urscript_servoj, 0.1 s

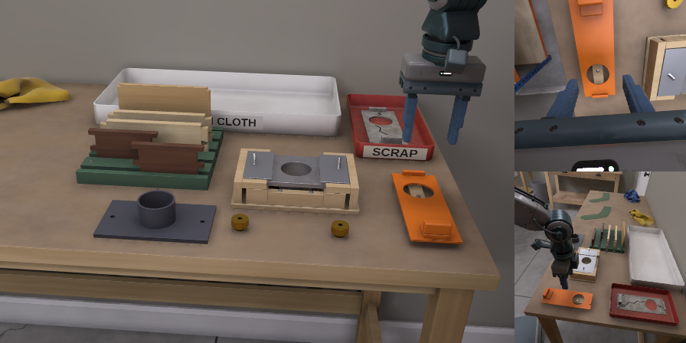R joints 33 18 29 107 -10 57 20, 512 -73 135, 1 0 -100, 35 94 0, 58. Torso joints 434. Camera -186 422 496, 84 -26 -47, -28 -96 2
servoj([0.5844, 0.3130, 0.5115, 1.8704, -0.1828, 0.9894, 0.3575])
rq_move(120)
set_torso([0.434])

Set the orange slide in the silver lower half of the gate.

servoj([0.6285, 0.1689, 0.5340, 2.0587, -0.1051, 0.9329, 0.3132])
